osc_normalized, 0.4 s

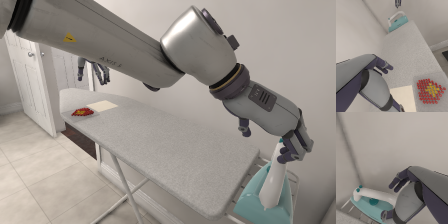R 676 -414 1062, 51 16 -84, 29 -96 0, 58, tips 16 14 137, 26 89 138, 5 89 138, -15 89 134. L 522 317 1022, 1 -1 -100, -61 79 -1, 106, tips 17 12 136, 28 -115 137, 6 -116 138, -18 -116 134. Camera 316 -558 1246, 55 74 -40, 82 -57 7

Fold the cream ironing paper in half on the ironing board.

[0.000, 0.000, 0.000, 0.000, 0.000, 0.000, -0.10, 0.000, 0.000, 0.000, 0.000, 0.000, 0.000, 0.000, 0.000, 0.000, 0.000, 0.000, 0.000, 0.207, 0.098, -0.265, 0.002, -0.010, -0.401, -1.00, 0.000, 0.000, 0.000, 0.000, 0.000, 0.000, 0.000, 0.000, 0.000, 0.000, 0.000, 0.000]
